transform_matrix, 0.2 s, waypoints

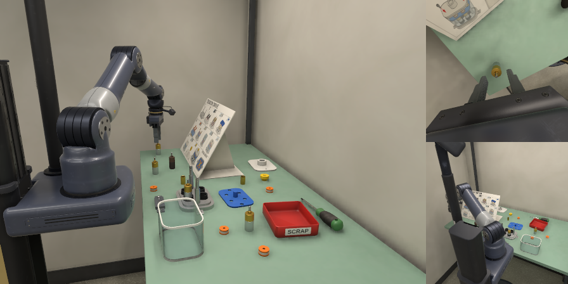R 282 584 901, 0 0 -100, -26 -97 0, 45. Base. Camera 212 -859 1276, 23 94 -27, 97 -23 0
matrix: 0.965 -0.261 -0.001 0.282 -0.261 -0.965 -0.001 0.584 -0.001 0.001 -1.000 0.901; gripper: 0.045
base: 0.000 0.000 0.000

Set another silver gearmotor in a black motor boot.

matrix: 0.965 -0.261 0.008 0.282 -0.261 -0.965 0.009 0.584 0.005 -0.011 -1.000 0.880
